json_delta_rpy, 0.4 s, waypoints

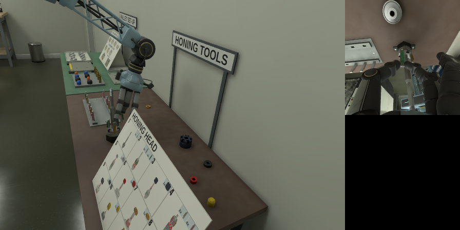R 662 -224 142, -29 19 -94, -70 -71 7, 6, tips 0 -16 175, 30 95 176, 0 13 177, -30 96 176. Camera 15 -759 580, 80 36 -48, 45 -89 9

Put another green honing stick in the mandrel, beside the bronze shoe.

{"arm": {"position": {"x": -28.6, "y": -8.6, "z": -5.2}, "rotation": {"roll": 3.0, "pitch": 3.1, "yaw": -18.6}, "grip": 0.00, "thumb": {"thumb_x": 0.0, "thumb_y": 10.6, "thumb_z": -4.4}, "index": {"index_x": 0.0, "index_y": -0.3, "index_z": 0.1}, "middle": {"middle_x": 0.0, "middle_y": -15.2, "middle_z": -7.0}, "ring": {"ring_x": 0.0, "ring_y": -0.3, "ring_z": 0.1}}}
